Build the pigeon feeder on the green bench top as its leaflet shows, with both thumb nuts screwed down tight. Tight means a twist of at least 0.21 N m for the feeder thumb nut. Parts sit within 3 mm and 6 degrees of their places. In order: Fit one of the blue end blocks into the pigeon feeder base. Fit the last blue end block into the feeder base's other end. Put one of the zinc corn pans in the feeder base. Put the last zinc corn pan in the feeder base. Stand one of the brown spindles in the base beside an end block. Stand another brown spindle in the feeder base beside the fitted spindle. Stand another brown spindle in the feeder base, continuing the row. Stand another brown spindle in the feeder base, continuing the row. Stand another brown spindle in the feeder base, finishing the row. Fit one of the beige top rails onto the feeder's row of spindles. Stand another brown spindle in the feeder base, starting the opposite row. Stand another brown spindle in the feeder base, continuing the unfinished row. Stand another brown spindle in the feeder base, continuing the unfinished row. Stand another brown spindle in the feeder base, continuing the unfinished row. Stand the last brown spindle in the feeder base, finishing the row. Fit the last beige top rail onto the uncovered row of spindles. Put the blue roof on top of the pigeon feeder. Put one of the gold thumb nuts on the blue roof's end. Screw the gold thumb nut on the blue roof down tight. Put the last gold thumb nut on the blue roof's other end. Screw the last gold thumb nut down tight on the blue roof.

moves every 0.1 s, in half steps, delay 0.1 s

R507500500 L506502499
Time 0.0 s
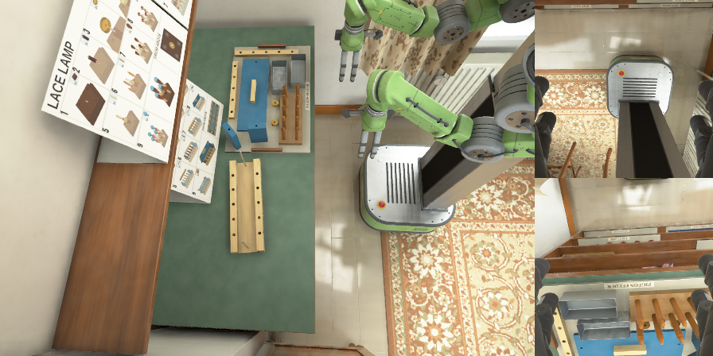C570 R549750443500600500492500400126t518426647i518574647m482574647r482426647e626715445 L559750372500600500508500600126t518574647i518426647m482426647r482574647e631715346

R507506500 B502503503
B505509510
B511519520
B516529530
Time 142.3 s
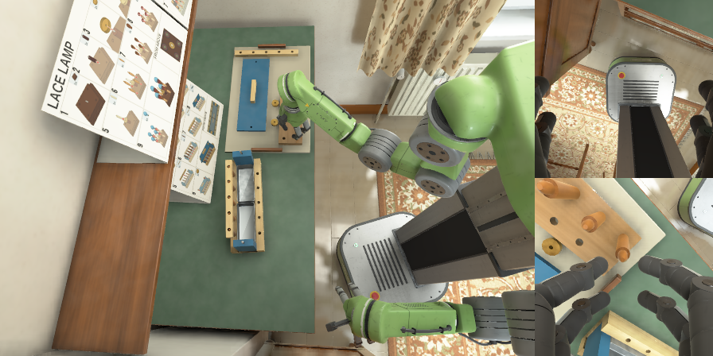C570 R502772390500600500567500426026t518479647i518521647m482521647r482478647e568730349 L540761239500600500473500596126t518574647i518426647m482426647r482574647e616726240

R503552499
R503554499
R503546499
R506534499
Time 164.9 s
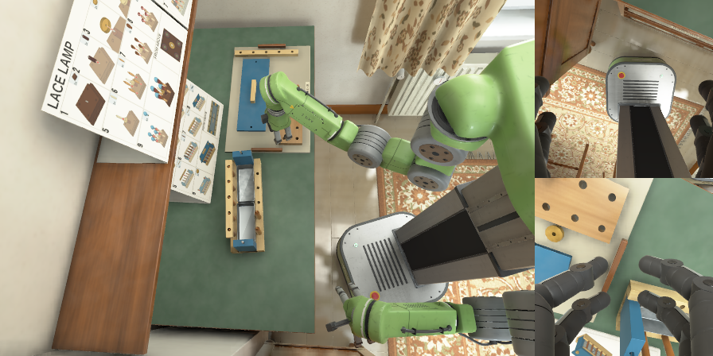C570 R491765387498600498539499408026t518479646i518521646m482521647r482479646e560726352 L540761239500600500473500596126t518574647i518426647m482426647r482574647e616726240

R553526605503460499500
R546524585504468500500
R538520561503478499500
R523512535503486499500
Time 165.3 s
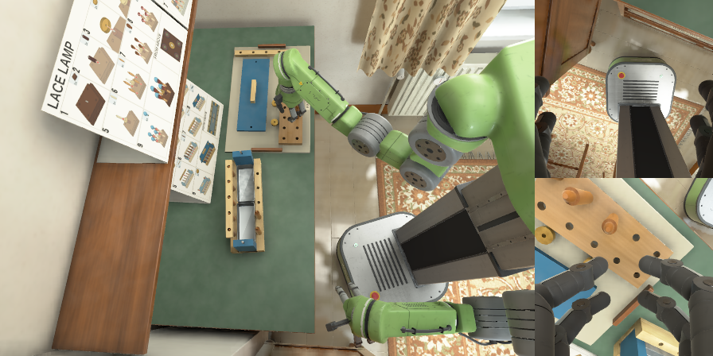C570 R501770410500600499565499424026t518479646i518521646m482521647r482479646e561725361 L540761239500600500473500596126t518574647i518426647m482426647r482574647e616726240

R513506513502494501500
hold
hold
hold
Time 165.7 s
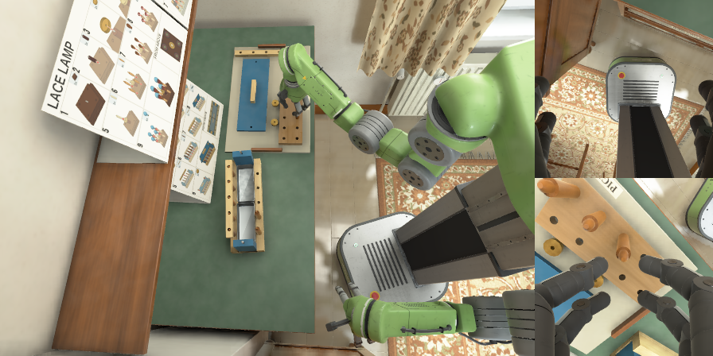C570 R503772413499600500568500426026t518479646i518521646m482521647r482479646e562725361 L540761239500600500473500596126t518574647i518426647m482426647r482574647e616726240

hold
hold
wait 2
R504518498 L507506500
R504538498
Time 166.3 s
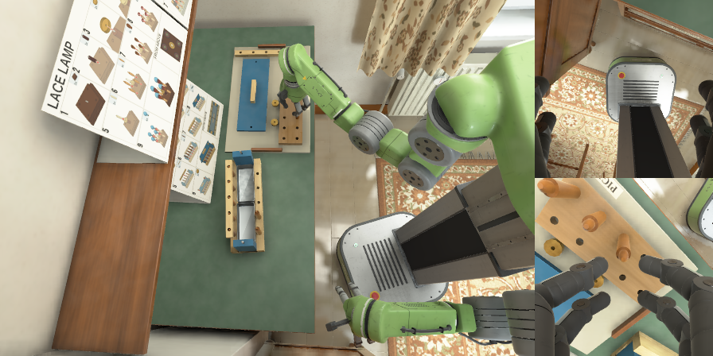C570 R503772413500600500568500426026t518479646i518521646m482521647r482479646e562726361 L540761239500600500473500596126t518574647i518426647m482426647r482574647e616726240

R504552498e480534502
R506554499e481534500
R506546499
R504530498
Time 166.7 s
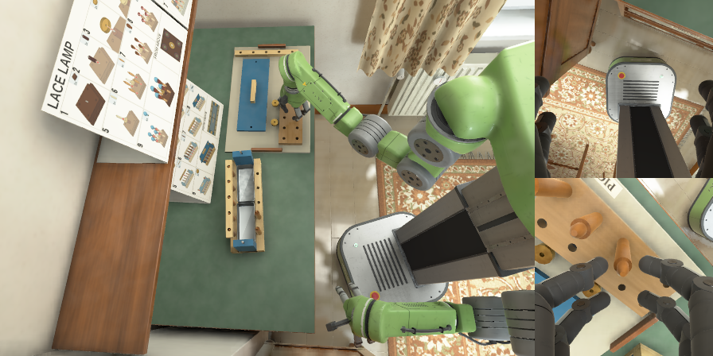C570 R503781413500600500568500426026t518479646i518521646m482521647r482479646e562731361 L540761239500600500473500596126t518574647i518426647m482426647r482574647e616727240

R504514498
hold
R506500499501502498500
Rt500502500i500498500m500497500r500502500
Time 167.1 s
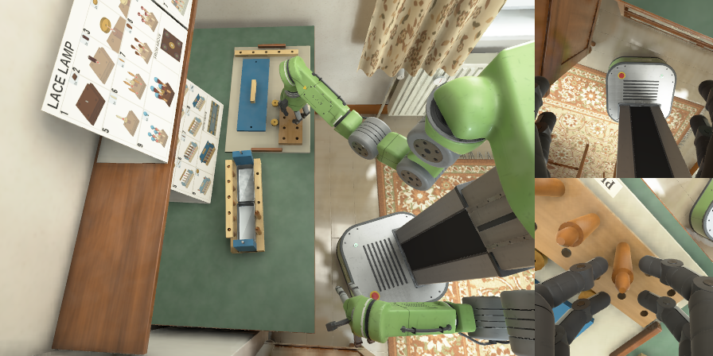C570 R503785412500600500568500426026t518479646i518521646m482521647r482479646e562733361 L540761239500600500473500596126t518574647i518426647m482426647r482574647e616727240

R503500499500500500500t500505500i500495500m500495500r500504500
Rm500495500
Rt500505500i500495500m500495500r500504500
Rt500505500i500495500m500495500r500504500
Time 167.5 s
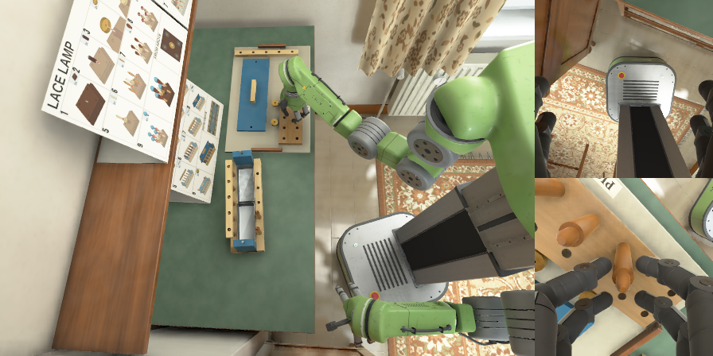C570 R503785413500600500567500426019t518483646i518518646m482517647r482482646e562733361 L540761239500600500473500596126t518574647i518426647m482426647r482574647e616727240

Rt500505500i500495500m500495500r500504500
Rt500499500i500501500m500494500r500504501
Rt500499500m500494500r500504501
Ri500500499m500494499r500505500
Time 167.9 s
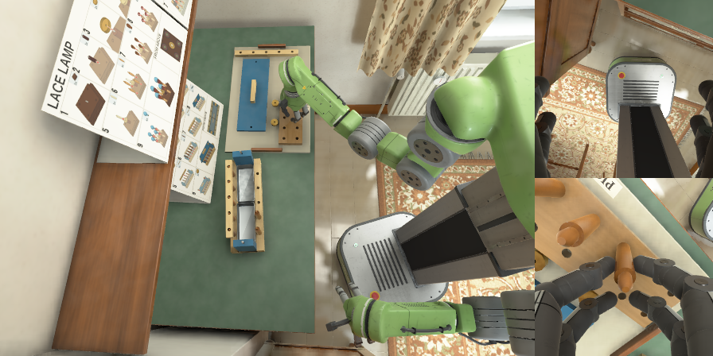C570 R503785413500600500567500426014t518486647i518516647m482511647r482486646e562733361 L540761239500600500473500596126t518574647i518426647m482426647r482574647e616727240

Rm500495500r500506500
Rr500506500
Rm500498500r500506500
Rt500503499i500498500m500498499r500502499
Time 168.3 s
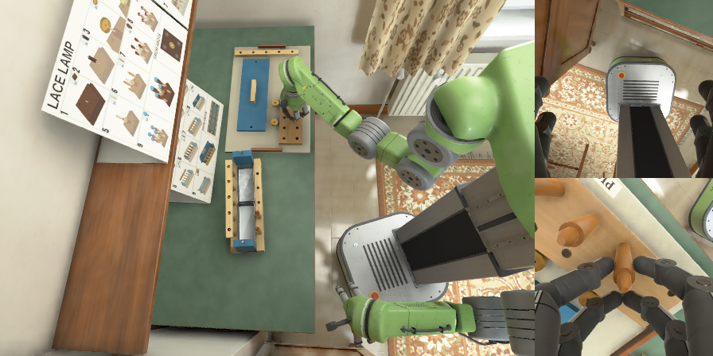C570 R503785413500600500567500426015t518485647i518516646m482506647r482491647e562733361 L540761239500600500473500596126t518574647i518426647m482426647r482574647e616727240

hold
Rr500501498
hold
Rm500498499
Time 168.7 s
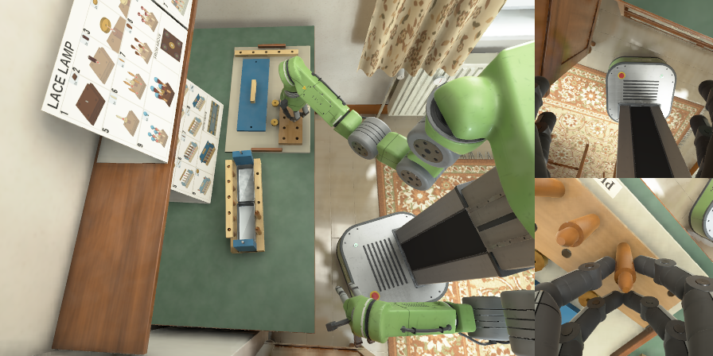C570 R503785413500600500567500426014t518486647i518516647m482505647r482492647e562733361 L540761239500600500473500596126t518574647i518426647m482426647r482574647e616727240

hold
R506492499
R506484499
R506478499i500497499
R504476498
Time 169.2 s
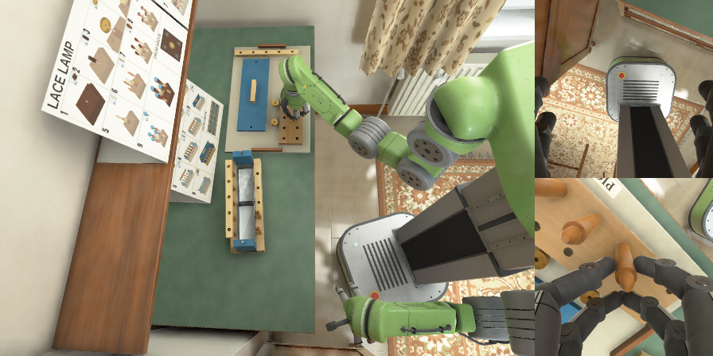C570 R503783413500600500567500426014t518486647i518516647m482505647r482492646e562733361 L540761239500600500473500596126t518574647i518426647m482426647r482574647e616727240

R502468497500502500500
R499460490500508500500
R491452469500522500500
R481452444500538500500
